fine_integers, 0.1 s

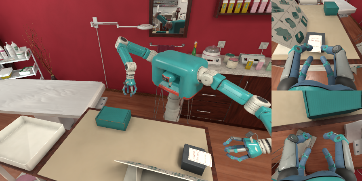R 456 -122 181, 21 10 -97, -32 -93 -17, 51, tips 0 -32 123, 32 0 123, 0 32 123, -33 0 123. L 412 584 177, 46 -73 -51, -40 -68 62, 34, tips 0 24 123, 24 0 123, 0 -23 123, -23 0 123. Base. Camera 1003 612 817, -53 -64 -56, -75 66 -4
45616,-12214,18057,-29460,5107,-2839,5145,0,-3243,12343,3211,0,12302,0,3243,12317,-3259,0,12298,41235,58438,17655,21932,-2361,7841,3357,0,2350,12305,2367,0,12283,0,-2347,12295,-2329,0,12268,0,0,0

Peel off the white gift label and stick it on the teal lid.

45542,-12286,18025,-29446,5100,-2855,5195,0,-3264,12348,3244,0,12309,0,3289,12311,-3292,0,12306,41254,58323,17682,21934,-2366,7831,3367,0,2394,12310,2363,0,12292,0,-2395,12304,-2359,0,12278,259,47,-80
